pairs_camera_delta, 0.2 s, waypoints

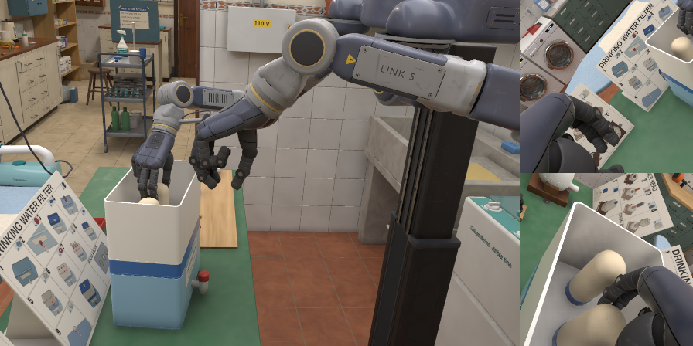R -238 46 1090, -6 93 37, -33 34 -88, 43, tips 15 19 124, 24 76 125, 6 77 125, -10 40 63, -21 39 57. L -52 9 700, -6 93 38, 97 15 -21, 20, tips 15 -30 124, 24 -65 126, 6 -65 126, -10 -40 66, -21 -39 59. Base. Camera 740, 6 -93 -37

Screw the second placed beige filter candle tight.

R: position x=+1 y=+0 z=-1 rotation rx=-1.4 ry=+23.7 rz=+9.4 grip=-15 thumb thumb_x=+2 thumb_y=+17 thumb_z=-3 index index_x=-1 index_y=-10 index_z=-2 middle middle_x=+0 middle_y=-11 middle_z=-3 ring ring_x=+0 ring_y=+0 ring_z=-2 little little_x=+1 little_y=+1 little_z=-2 | L: position x=+0 y=+0 z=+0 grip=+1 thumb thumb_x=+0 thumb_y=+0 thumb_z=+0 index index_x=+0 index_y=+0 index_z=+0 middle middle_x=+0 middle_y=+0 middle_z=+0 little little_x=+0 little_y=+0 little_z=+0 | base forward=+0 left=+0 turn_left=+0.0
